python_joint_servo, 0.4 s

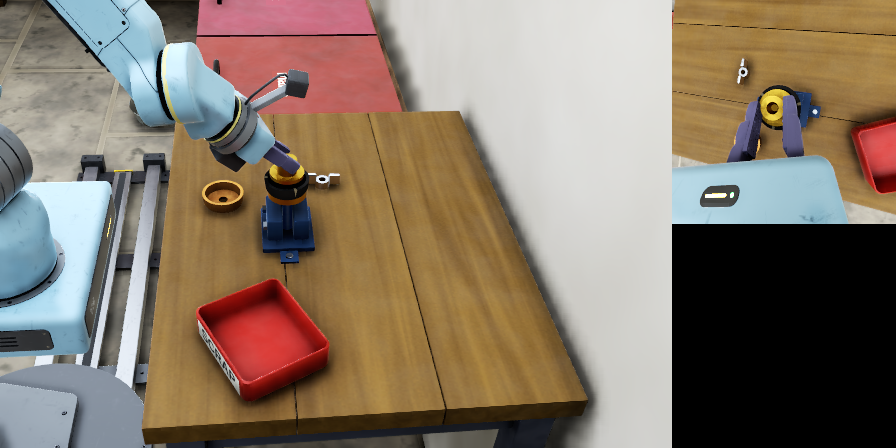R joints 20 3 -1 136 74 32 60, 470 -66 126, 67 23 -71, 32 -95 -1, 25. Torso joints 385. Camera 431 -836 666, 10 76 -64, 99 -10 4
arm.servo_j([0.355, 0.052, -0.018, 2.368, 1.293, 0.555, 1.055])
arm.gripper.move(0.025)
torso.move(0.385)

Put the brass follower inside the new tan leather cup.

arm.servo_j([0.355, -0.021, -0.029, 2.321, 1.027, 0.656, 1.234])
arm.gripper.move(0.019)
